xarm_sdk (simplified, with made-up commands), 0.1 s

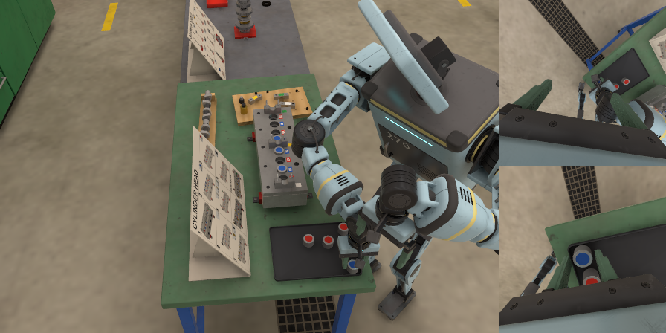R 465 105 34, 0 0 -100, 82 -58 0, 45. L 550 212 338, 0 0 -100, 0 -100 0, 110. Base. Camera 1130 494 1229, -41 -55 -72, -78 63 -4
right.set_servo_cartesian([464.6, 105.2, 33.8, -179.9, -0.2, 54.7])
right.set_gripper_position(345)
left.set_servo_cartesian([549.6, 212.0, 338.2, 179.9, 0.0, 0.0])
left.set_gripper_position(850)
base.move(0.0, 0.0, 0.0)

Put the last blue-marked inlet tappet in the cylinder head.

right.set_servo_cartesian([464.6, 105.1, 33.7, -179.8, -0.2, 54.7])
right.set_gripper_position(36)
left.set_servo_cartesian([549.6, 212.0, 338.1, 179.9, 0.0, 0.0])
base.move(-0.2, -0.1, 0.0)
